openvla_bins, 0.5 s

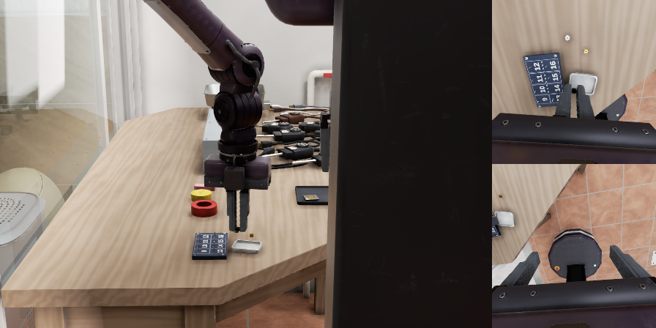R 191 0 1088, 1 96 28, 100 1 -5, 110. L -14 106 1182, 0 96 28, 99 5 -16, 8. Camera 1283, -1 -96 -28

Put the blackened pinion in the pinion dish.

128 128 128 128 128 128 255 139 139 127 128 129 129 0
